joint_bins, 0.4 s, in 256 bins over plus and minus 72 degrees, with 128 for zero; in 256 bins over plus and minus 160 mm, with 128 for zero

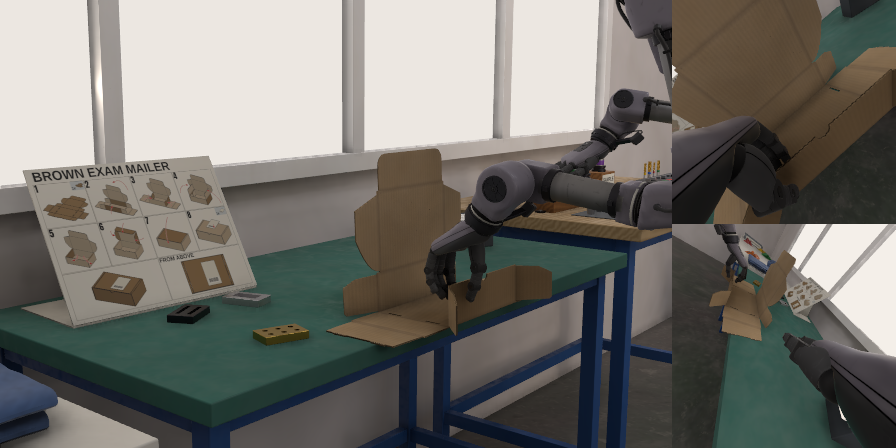R joints -7 46 114 73 -67 -42, 414 -347 952, 4 6 -100, 56 83 7, 29, tips 55 104 74, 30 143 97, 5 154 102, -20 144 98, -44 122 85. L joints -23 -2 120 3 -62 -8, 342 252 855, -3 0 -100, -99 11 3, 23, tips 15 -27 124, 22 -66 125, 5 -66 125, -13 -66 122, -32 -67 109. Torso joints 556. Base. Camera -476 1528 1221, 65 -75 -16, -76 -65 0

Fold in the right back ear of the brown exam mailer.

128 128 128 128 128 128 78 128 128 128 128 128 128 128 128 128 128 128 128 128 128 128 129 128 138 128 117 128 77 128 131 128 128 125 128 128 125 128 128 125 128 127 126 128 128 128 128 128
